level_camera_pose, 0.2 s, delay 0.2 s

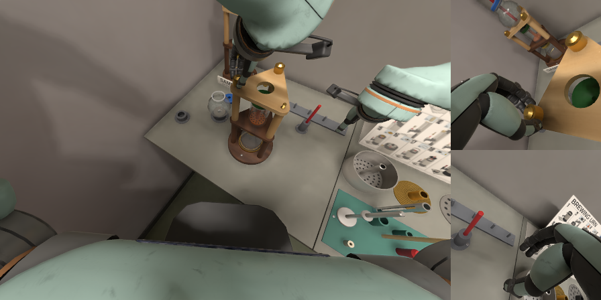R 332 350 248, -1 100 0, 80 1 60, 45, tips 13 11 104, 20 68 106, 6 69 106. L 25 234 290, -16 99 0, 20 3 -98, 17, tips 13 -25 104, 20 -55 105, 5 -54 105. Base. Head 4 55. Camera 1322, -1 90 44, 100 1 0
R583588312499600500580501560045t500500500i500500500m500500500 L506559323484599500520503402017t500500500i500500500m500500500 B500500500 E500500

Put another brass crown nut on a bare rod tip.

L506560323485599506487504401002t501487496i499506498m500506498
